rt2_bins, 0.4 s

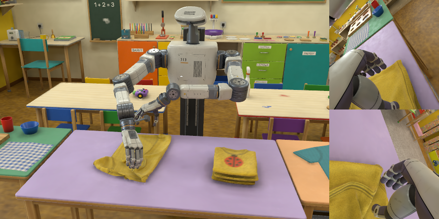R 792 -204 51, 16 -14 -98, 78 62 3, 45, tips 15 17 124, 21 77 125, 4 77 125, -12 78 122, -27 79 109. L 463 -207 92, 1 -17 -99, -7 98 -17, 70, tips 15 -4 124, 22 -89 125, 4 -89 125, -13 -90 122, -28 -90 109. Camera 1933 89 752, -92 -13 -37, -13 99 -1

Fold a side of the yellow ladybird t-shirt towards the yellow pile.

0 128 129 109 128 128 125 135 128 128 128 128 128 128 128 128 128 128 128 128 128 128 128 128 128 128 128 128 128 69 128 128 128 128 128 128 128 128 128 128 128 128 128 128 128
